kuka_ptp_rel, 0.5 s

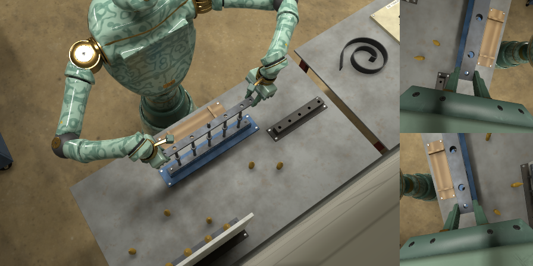R joints 73 47 -54 106 133 -121 7, 456 -192 254, 0 32 -95, 100 0 0, 30. L joints 96 54 -85 106 133 -96 -9, 455 196 254, 0 -33 -94, -100 0 0, 30. Torso joints 388. Base. Camera 868 -253 1394, -33 17 -93, 55 83 -4

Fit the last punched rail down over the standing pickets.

R: PTP_REL {A1 -2.57, A2 -0.50, A3 1.42, A4 0.19, A5 -1.80, A6 -0.08, A7 -0.44}
R: GRIP(0.0)
L: PTP_REL {A1 -1.50, A2 0.22, A3 -0.10, A4 0.26, A5 -1.70, A6 1.30, A7 -0.84}
L: GRIP(19.4)
